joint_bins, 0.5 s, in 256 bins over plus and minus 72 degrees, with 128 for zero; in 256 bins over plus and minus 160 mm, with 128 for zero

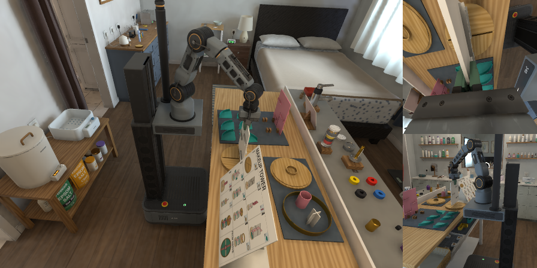R joints 33 15 112 0 53 60, 403 -220 255, 0 0 -100, -100 4 0, 5. Torso joints 579. Base. Camera 179 -1075 900, 0 77 -64, 100 3 3

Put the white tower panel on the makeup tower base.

128 130 129 128 125 128 0 128 128 128 128
